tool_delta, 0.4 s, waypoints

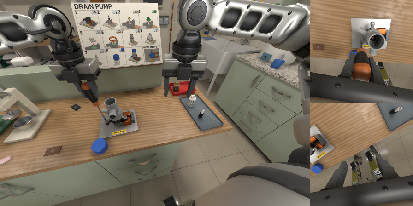R 77 221 279, 0 100 0, 100 0 -7, 66. L -233 239 295, 0 100 2, 100 0 7, 29. Base. Head -20 44. Camera 473, 0 69 72, 100 0 0

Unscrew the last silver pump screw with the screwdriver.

R500500500 L500500509500500486471 B500500500 E501500
